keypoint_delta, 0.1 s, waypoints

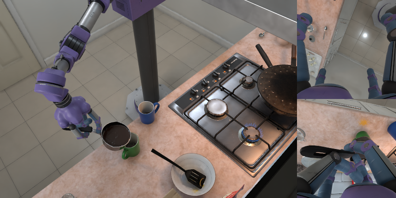R -306 843 509, 21 97 -8, 97 -20 11, 0, tips 0 33 116, 10 -5 173, 0 38 187, -10 -5 173. L 385 641 1444, 13 95 -27, -95 3 -32, 195, tips 0 110 179, 110 0 179, 0 -110 179, -110 0 179. Camera 1061, -6 79 61, 100 8 0

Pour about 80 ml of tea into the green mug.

R501498500502499501502499501t500498503i490505493m500497499r508506495 L500500500
